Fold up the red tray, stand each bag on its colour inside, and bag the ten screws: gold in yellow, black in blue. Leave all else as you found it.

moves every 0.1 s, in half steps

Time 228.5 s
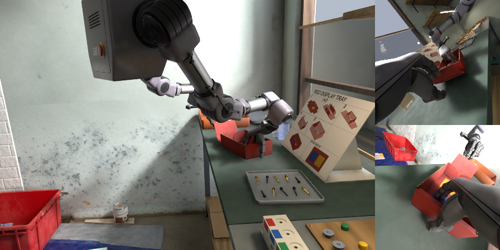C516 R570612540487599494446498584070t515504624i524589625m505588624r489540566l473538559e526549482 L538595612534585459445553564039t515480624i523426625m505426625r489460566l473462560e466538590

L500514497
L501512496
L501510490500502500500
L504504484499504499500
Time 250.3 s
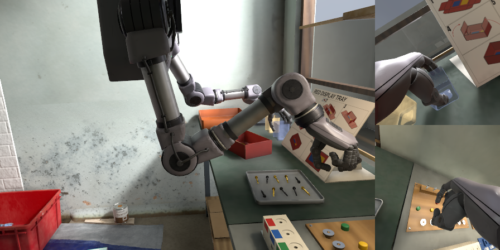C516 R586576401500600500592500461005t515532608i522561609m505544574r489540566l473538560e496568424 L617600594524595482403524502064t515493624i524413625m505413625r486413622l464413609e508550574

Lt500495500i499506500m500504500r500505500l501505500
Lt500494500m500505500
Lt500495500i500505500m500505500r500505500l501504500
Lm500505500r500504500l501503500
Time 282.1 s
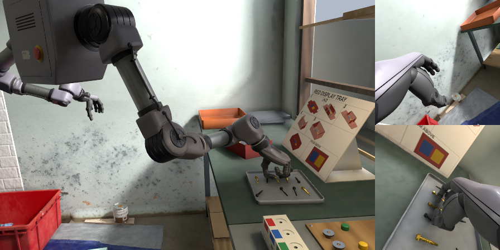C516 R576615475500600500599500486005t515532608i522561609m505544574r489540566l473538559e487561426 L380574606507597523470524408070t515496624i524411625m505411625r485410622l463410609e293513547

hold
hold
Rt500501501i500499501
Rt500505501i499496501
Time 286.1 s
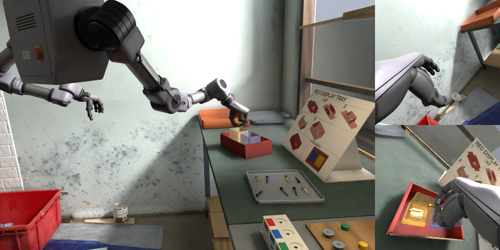C516 R560591568500600500599500512000t515538608i521552610m505545563r488542556l472540551e482542503 L380574606507597523470524408070t515496624i524411625m505411625r485410622l463410609e293513547

R495526528m500500501l500499500
R499516507t500499500i500501500
Rt500498500i500502500
Rt500495500i500506500m500499504r500499504l500499504
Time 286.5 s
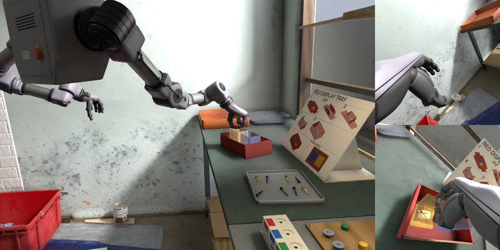C516 R559595572500600500599500512000t515537608i521553610m505545564r488542556l472539551e484539506 L380574606507597523470524408070t515496624i524411625m505411625r485410622l463410609e293513547

Rt501494500i501508500m500499507r500498506l500498505
Rm500499507r500498507l500498505
Rt500499500m500500506r500499505l500500505
Rr500500503
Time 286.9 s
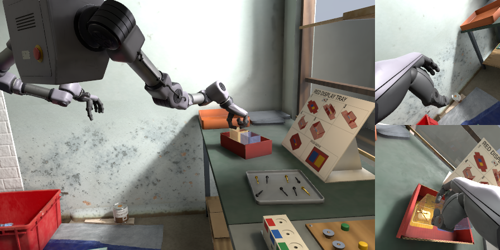C516 R559595572500600500599500512006t515531608i522561610m505543572r489540564l473537557e483539505 L380574606507597523470524408070t515496624i524411625m505411625r485410622l463410609e293513547

R503492489t500501500r500500502l500500502
R508478466499504499500m500500501
R517474435499510499500
R525484409501514499500
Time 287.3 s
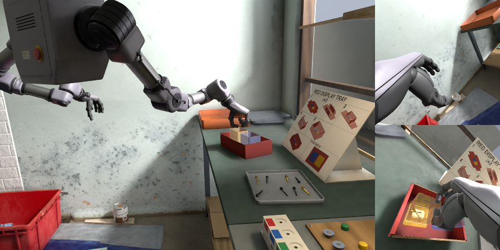C516 R560592567500600500599500510005t515532608i522561610m505544574r489540566l473537559e482544501 L380574606507597523470524408070t515496624i524411625m505411625r485410622l463410609e293513547

R530494389501516499500
R532500382499518499500
R532498385499518499500
R532498388499518499500
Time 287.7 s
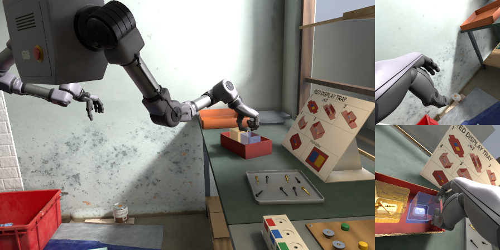C516 R567590542501600500600499497005t515532608i522561610m505543574r489540566l473537559e483554487 L380574606508597523470524408070t515496624i524411625m505411625r485410622l463410609e293513547

R532500385499518499500
R530504389499516499500
R529512391499516499500
R529524391499516499500
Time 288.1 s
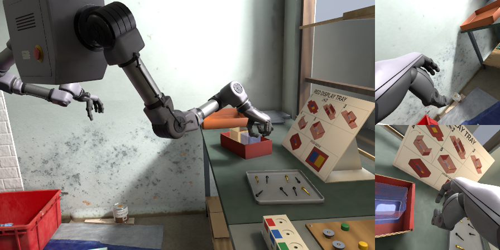C516 R574591519503600500599497485005t515532608i522561610m505543574r489540566l473537559e487560470 L380574606508597523470524408070t515496624i524411625m505411625r485410622l463410609e293513547

R529532394499516499500
R528538398499516499500
R528542398499516499500
R526542399499516499500
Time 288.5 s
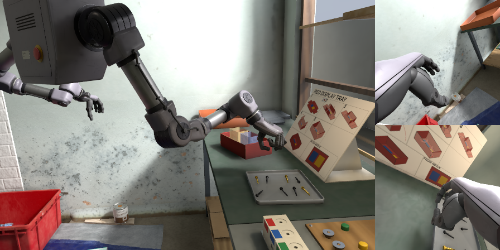C516 R579598500503600499597497475005t515532608i522561610m505543574r489540566l473537559e490562453 L380574606508597523470524408070t515496624i524411625m505411625r485410622l463410609e293513547

R529542397500516497500
R528542398500516497500
R522534421499512499500
R511514463
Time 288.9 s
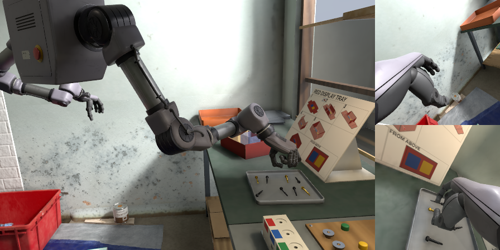C516 R585607477505600498593495464005t515532608i522561610m505543574r489540566l473537559e493560438 L380574606508597523470524408070t515496624i524411625m505411625r485410622l463410609e293513547

R503504491
hold
hold
R499522499500504500500
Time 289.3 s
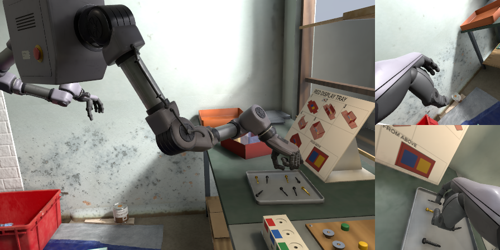C516 R585607476505600498593495464005t515532608i522561610m505543574r489540566l473537559e493560437 L380574606507597523470524408070t515496624i524411625m505411625r485410622l463410609e293513547

R497542500500508500500
R497542500500508500500
R499530501
R501516499
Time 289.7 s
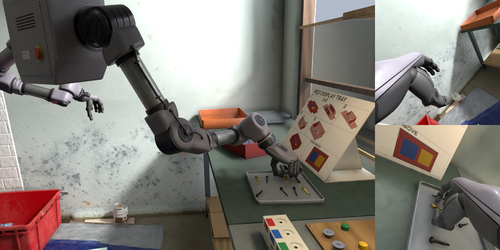C516 R585614476504600498591495459005t515532608i522561610m505543574r489540566l473537559e492561441 L380574606507597523470524408070t515496624i524411625m505411625r485410622l463410609e293513547

hold
R500500500
Rt500501500i500498499
Rt500505500i499494499
hold
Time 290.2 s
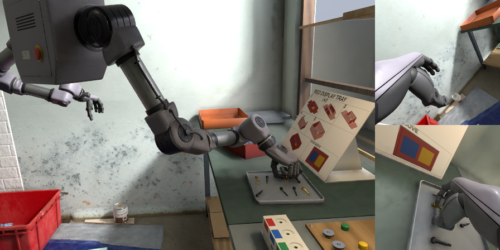C516 R585616476504600498591495459004t515533608i522560610m505543574r489540566l473537559e492561441 L380574606507597523470524408070t515496624i524411625m505411625r485410622l463410609e293513547

Ri500495500
Rt500503500i500496500
Ri500496500
Rt500503500i500498500
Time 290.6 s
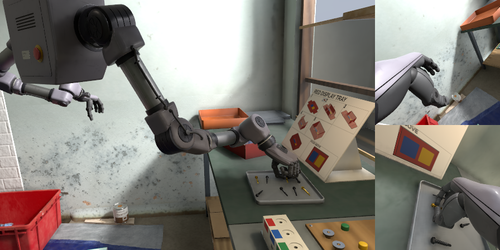C516 R585616476505600498591495459000t515538609i521553610m505543574r489540566l473537559e492561441 L380574606507597523470524408070t515496624i524411625m505411625r485410622l463410609e293513547

Rt501501499i500499499
Rt501503498i500497498m500500498r500500498l500500499
Rm500500497r500500497l500500498
R500500500t501504499i500495498m500500497r500500497l500500497
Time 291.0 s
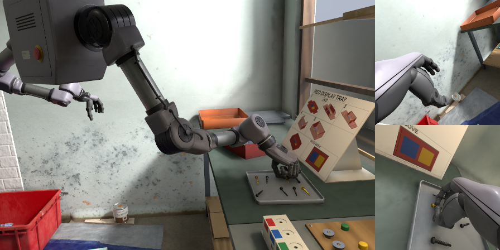C516 R585616476505600498591495459000t516539608i521553609m505544572r489540564l473537558e492561441 L380574606507597523470524408070t515496624i524411625m505411625r485410622l463410609e293513547

R500492500t501504498i500495497m500500497r500500497
R500482500t501505498i500494497m500500497r500500497l500500498
R500468500t501506497i500493496m500500497r500500497l500500498
R500462500
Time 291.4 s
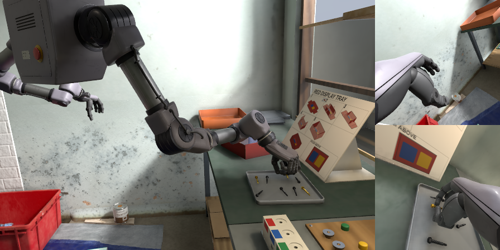C516 R585611476505600498591495459000t515539608i521552610m505544568r489540560l473537555e493561440 L380574606507597523470524408070t515496624i524411625m505411625r485410622l463410609e293513547

R500472500m500500497r500501497l500501498
R500490500
Rm500500497r500501498l500501498
hold
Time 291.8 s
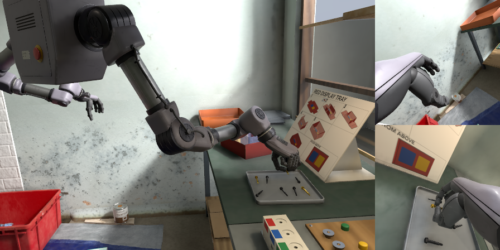C516 R585609476504600498591495459000t515539608i521552610m505544565r488541557l473538553e493560439 L380574606507597523470524408070t515496624i524411625m505411625r485410622l463410609e293513547

R499496507m500501498r500501499l500501498
R490480541500494500500
R479462581501486501500
R472452605501482501500
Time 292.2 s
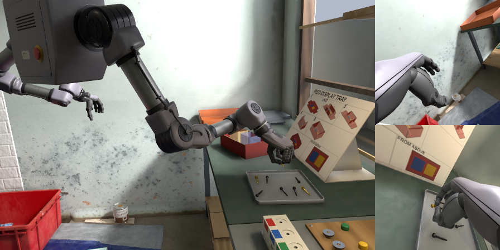C516 R583605484504600498593495463000t515539608i521552610m505545563r488542556l472539551e492561444 L380574606507597523470524408070t515496624i524411625m505411625r485410622l463410609e293513547

R471450609501482501500
R471452603500484503500
R472450605500484503500
R472458608500482503500
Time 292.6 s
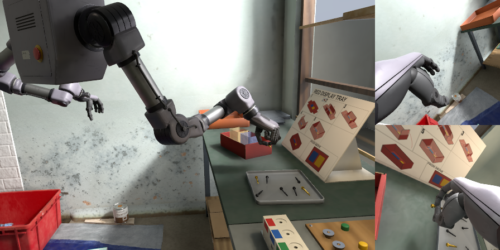C516 R577594506503600499597497475000t515539608i521552610m505545563r488542556l472539551e489561461 L380574606507597523470524408070t515496624i524411625m505411625r485410622l463410609e293513547

R471468609501482501500
R470482608501482501500
R468492609500482503500
R470498613500482503500
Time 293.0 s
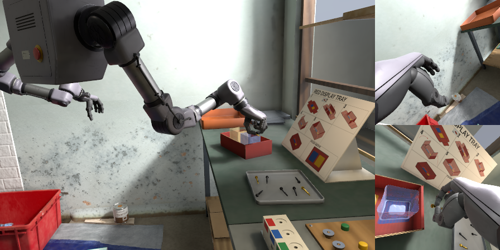C516 R571590529502600499599498488000t515539608i521552610m505545563r488542556l472539551e485557479 L380574606507597523470524408070t515496624i524411625m505411625r485410622l463410609e293513547

R470500613501482501500
R471502615501480501500
R468504615501480501500
R470502616501480501500
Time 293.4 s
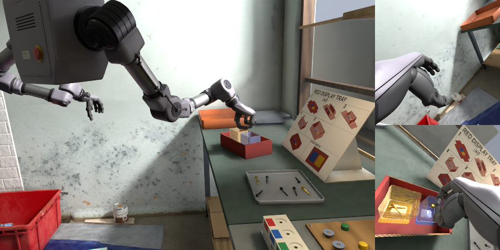C516 R564590556500600499600500503000t515539608i521552610m505545563r488542556l472539551e482550494 L380574606507597523470524408070t515496624i524411625m505411625r485410622l463410609e293513547

R470504611501482501500t501504498i500495497m500500499r500501499l500501500
R477514586501486501500t500501499i500498499m500500499r500501500
R485526558501490499500t500499500i500501500m500500501r500499500l500499500
R493524527m500500501r500499501l500499500
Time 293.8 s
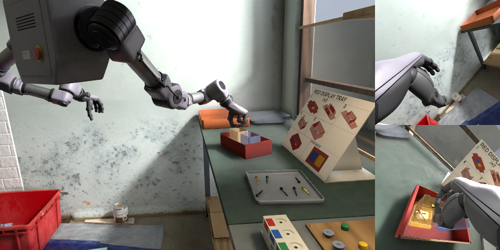C516 R559594572500600499599500513000t515538608i521553610m505545563r488542556l472539551e483540505 L380574606507597523470524408070t515496624i524411625m505411625r485410622l463410609e293513547

R499514507t500499500i500502500
R500506500501500501500t500498500i500503500m500500501r500500501l500500501
Rt500495500i500506500m500499505r500499504l500499504
Rt501494500i501507500m500500506r500499505l500499505
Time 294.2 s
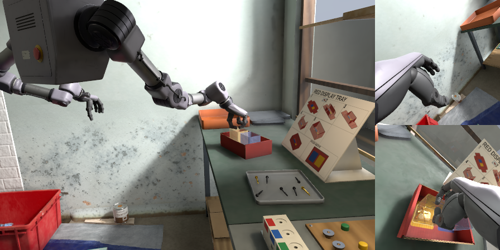C516 R559595572500600500599500513001t515534608i522557610m505544567r488541559l473538554e483539506 L380574606507597523470524408070t515496624i524411625m505411625r485410622l463410609e293513547

R501500499t500496500m500500506r500498506l500499505
Rt500499500m500500505r500499505l500499504
Rm500499504r500500504l500500503
R501492487500502500500l500500502
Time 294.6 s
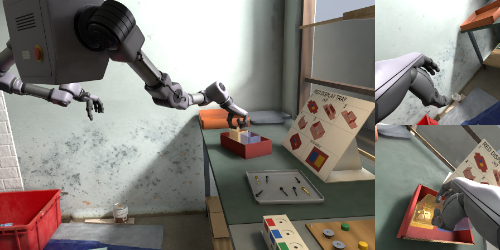C516 R559595572500600500599500513005t515532608i522561610m505543573r489540565l473538559e483539506 L380574606507597523470524408070t515496624i524411625m505411625r485410622l463410609e293513547

R503476466500506500500r500500501
R507474436500510503500m500500501
R509484408500516503500
R512496388500518503500
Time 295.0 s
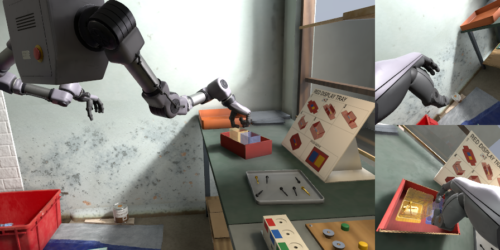C516 R560591561499600501600501506005t515532608i522561610m505543574r489540566l473538559e481547498 L380574606507597523470524408070t515496624i524411625m505411625r485410622l463410609e293513547

R511500381499520504500
R511498381499518504500
R512496385500518506500
R513500384500520506500
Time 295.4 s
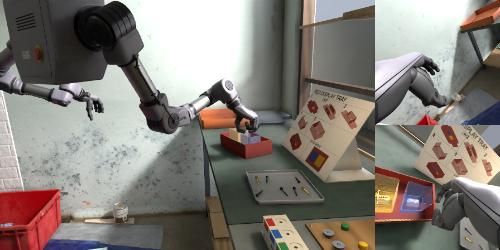C516 R563590533496600502600504491005t515532608i522561610m505543574r489540566l473538559e480557483 L380574606508597523470524408070t515496624i524411625m505411625r485410622l463410609e293513547

R513504387500520503500
R512512388500518503500
R511522390499518504500
R511530392499518504500
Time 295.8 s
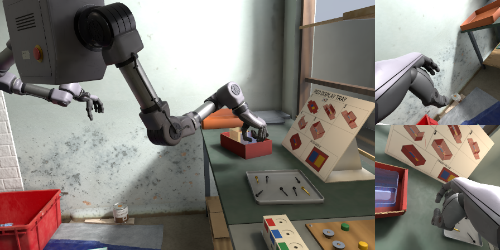C516 R565593510494600502597507478005t515532608i522561610m505543574r489540566l473538559e483563465 L380574606508597523470524408070t515496624i524411625m505411625r485410622l463410609e293513547

R512538397499516504500
R511542398500516503500
R511544398500516503500
R511542398500516503500
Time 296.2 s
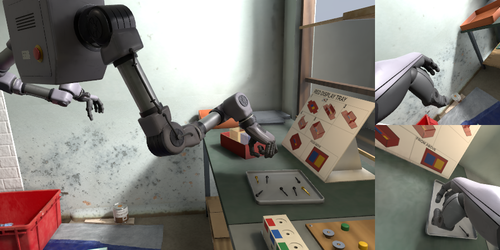C516 R567601491492600503594509468005t515532608i522561610m505543574r489540566l473538559e486564444 L380574606508597523470524408070t515496624i524411625m505411625r485410622l463410609e293513547

R511542398500516503500
R508532421500514503500
R503516460
R501504493
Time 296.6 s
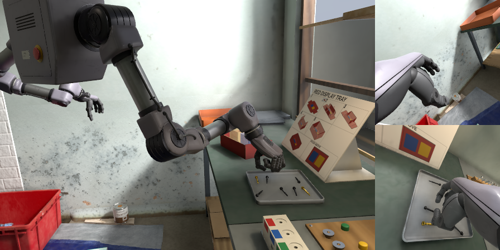C516 R568607475491599504591510460005t515532608i522561610m505543574r489540566l473538559e488561429 L380574606508597523470524408070t515496624i524411625m505411625r485410622l463410609e293513547

hold
hold
hold
R500522500500498500500
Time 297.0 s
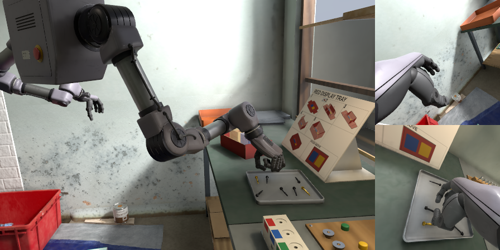C516 R569608476491599504591510460005t515532608i522561610m505543574r489540566l473538559e488561430 L380574606507597523470524408070t515496624i524411625m505411625r485410622l463410609e293513547

R499542501
R497546500500498500500
R499532501
R500516500
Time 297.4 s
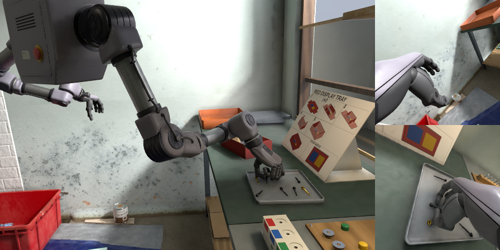C516 R568616476490599504591511461005t515532608i522561609m505543574r489540566l473538559e486562431 L380574606507597523470524408070t515496624i524411625m505411625r485410622l463410609e293513547

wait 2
Rt500501500i500499500
Rt500505500i499495500
hold
Ri499495500
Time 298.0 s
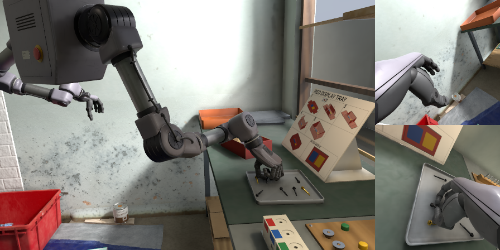C516 R568616476491599504591510461000t515536608i522557609m505543574r489540566l473538559e485563432 L380574606507597523470524408070t515496624i524411625m505411625r485410622l463410609e293513547

Rt500503500i499495500
Ri499495500
Rt500503500i499495500
Rt501501499i500499499
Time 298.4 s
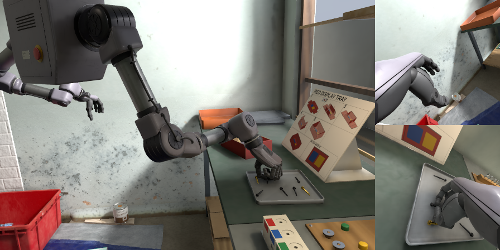C516 R568616476491599504591510461000t515538609i521552610m505543574r489540566l473538559e485563432 L380574606507597523470524408070t515496624i524411625m505411625r485410622l463410609e293513547

Rt501503497i500498497m500500497r500500498l500500498
Rr500500497
Rt501504499i500496498m500500497r500500497l500500497
R500492500t501505499i500495498m500500497r500500497
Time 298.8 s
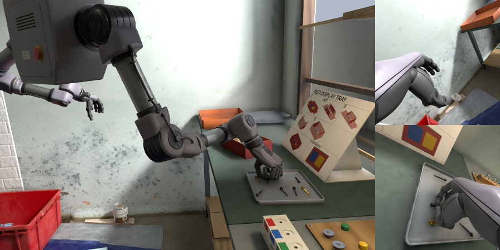C516 R568616476490599504591510461000t515538607i521553609m505543571r489540563l473538557e485563432 L380574606507597523470524408070t515496624i524411625m505411625r485410622l463410609e293513547

R500482500i500494497m500500497r500500497l500500498
R500468500t501506497i500493496m500500497r500500497l500500498
R501460501m500500497r500500497l500500498
R501472501m500500497r500501497l500501498
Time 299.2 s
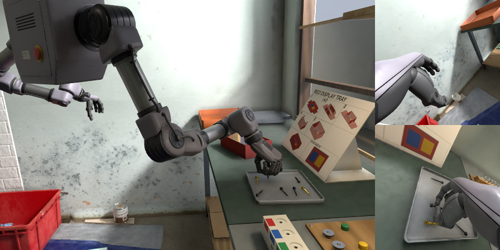C516 R568610476491599504591510461000t515539608i521552610m505543568r489540559l473538554e487562430 L380574606507597523470524408070t515496624i524411625m505411625r485410622l463410609e293513547

hold
R500498500m500500497r500501498l500501498
hold
R500496506500498500500
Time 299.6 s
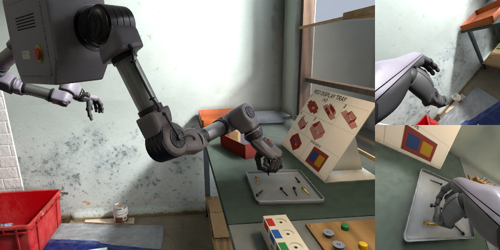C516 R568609476491599504591510461000t515539608i521552610m505543564r488541557l473539552e487562430 L380574606507597523470524408070t515496624i524411625m505411625r485410622l463410609e293513547

R500480542499490499500m500501499r500502499l500501499
R498464585500484497500
R498454610501480496500
R498452613499478496500
